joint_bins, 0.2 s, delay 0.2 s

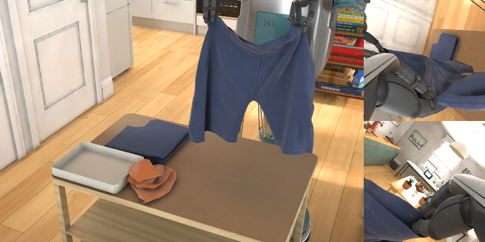R joints 133 49 -112 127 56 -62 82, 483 -154 1388, 41 7 -91, 90 15 42, 0, tips 14 39 125, 25 48 125, 4 49 126. L joints 124 42 -103 89 131 -69 -73, 480 152 1393, 42 0 -91, 30 94 14, 0, tips 16 -37 126, 23 -51 126, 5 -50 127. Torso joints 504. Base. Camera 1934 425 1829, -80 -38 -47, -43 90 0

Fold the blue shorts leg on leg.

127 122 128 124 127 116 137 0 128 128 128 128 128 128 128 128 128 127 129 128 126 127 131 133 0 128 128 128 128 128 128 128 128 128 128 128 128 128
